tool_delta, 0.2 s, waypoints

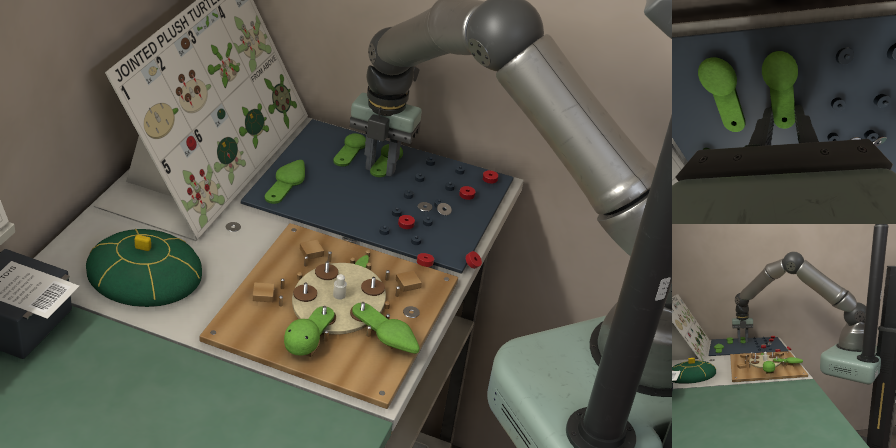R 148 1096 1607, 0 100 0, 92 0 -39, 27. Base. Camera 1104, 4 61 79, 100 -6 0

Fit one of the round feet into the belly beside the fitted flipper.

R500500500500500500473 B500500500
